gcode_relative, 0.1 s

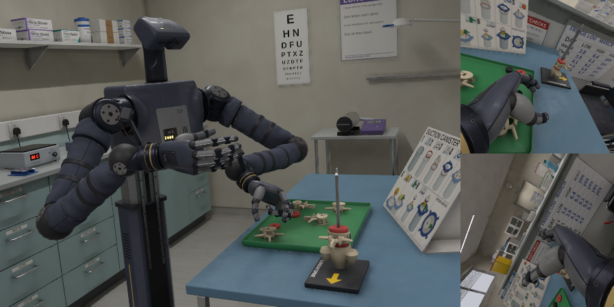R 577 -237 354, 36 92 17, 93 -35 -9, 96, tips 15 -12 123, 21 106 124, 4 106 125, -13 107 122, -28 104 102. L 492 9 93, 50 -64 -58, -79 -62 0, 59, tips 15 -10 125, 23 -84 126, 6 -83 125, -10 -40 66, -21 -39 60. Camera 1306 -936 492, -70 69 -17, 71 70 -7

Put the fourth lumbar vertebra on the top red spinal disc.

T2 G91 G1 X-15.1 Y14.2 Z-3.7 A1.3 B1.1 C1.3 S58.4
T2 M100 (middle) 0.0 -1.1 0.0
T2 M100 (ring) 0.1 -1.1 0.0
